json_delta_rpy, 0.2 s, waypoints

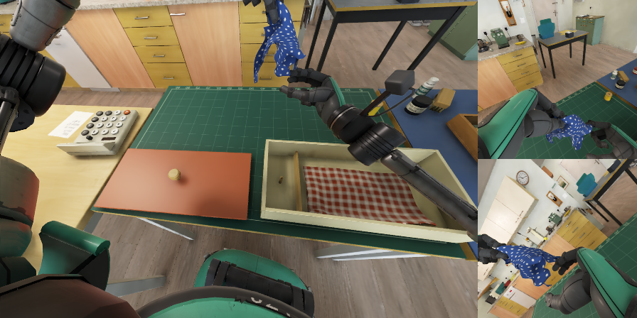R 570 19 194, 23 97 0, 97 -23 -1, 42, tips 15 18 125, 24 75 126, 6 75 125, -10 41 65, -21 39 59. L 602 77 313, -3 -47 -88, -100 6 1, 0, tips 15 -45 125, 27 -49 125, 5 -48 126, -10 -43 56, -22 -42 51. Base. Camera 188 23 420, 52 21 -83, 27 -96 -7

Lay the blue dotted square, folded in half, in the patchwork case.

{"right": {"position": {"x": 0.2, "y": -4.9, "z": 14.0}, "rotation": {"roll": 6.7, "pitch": -2.1, "yaw": 2.3}, "thumb": {"thumb_x": 0.1, "thumb_y": 0.8, "thumb_z": -0.1}, "index": {"index_x": 0.2, "index_y": 0.0, "index_z": 0.1}, "middle": {"middle_x": 0.8, "middle_y": -0.7, "middle_z": 0.2}, "ring": {"ring_x": 0.0, "ring_y": -1.0, "ring_z": 1.0}, "little": {"little_x": 0.4, "little_y": 0.0, "little_z": 0.1}}, "left": {"position": {"x": 0.2, "y": 0.1, "z": 20.0}, "thumb": {"thumb_x": 1.9, "thumb_y": -24.2, "thumb_z": -9.8}, "index": {"index_x": -6.4, "index_y": 11.0, "index_z": -4.4}, "middle": {"middle_x": 0.1, "middle_y": 11.0, "middle_z": -6.1}, "ring": {"ring_x": -0.1, "ring_y": -0.3, "ring_z": -0.2}, "little": {"little_x": 0.5, "little_y": 0.5, "little_z": 0.5}}, "base": {"forward": 0.1, "left": 0.0, "turn_left": 0.0}}
